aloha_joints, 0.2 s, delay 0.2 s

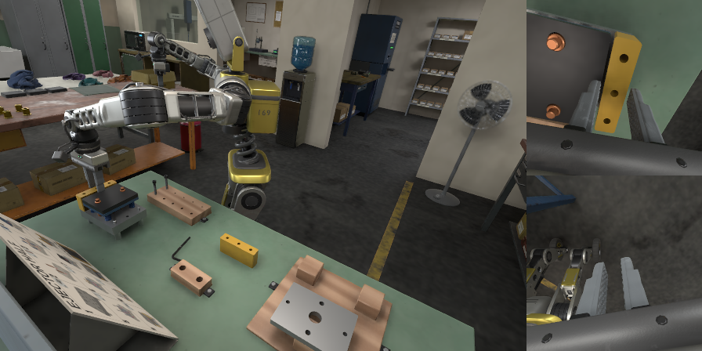R joints 88 72 -62 112 -80 114 29, 365 -340 291, 0 0 -100, 23 -97 0, 17. L joints 105 49 -119 96 98 -72 95, 465 264 116, 0 0 -100, 79 -61 -1, 32. Torso joints 468. Base. Camera 95 1053 590, -16 -87 -47, -99 14 9
[1.828, 0.858, -2.082, 1.681, 1.710, -1.249, 1.666, 0.29, 1.538, 1.260, -1.081, 1.957, -1.394, 1.995, 0.503, 0.16, 0.468, 0.000, 0.000, 0.000]

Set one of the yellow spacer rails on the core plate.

[1.843, 0.863, -2.073, 1.685, 1.720, -1.270, 1.664, 0.29, 1.539, 1.259, -1.081, 1.957, -1.394, 1.996, 0.503, 0.16, 0.468, 0.000, 0.000, 0.000]
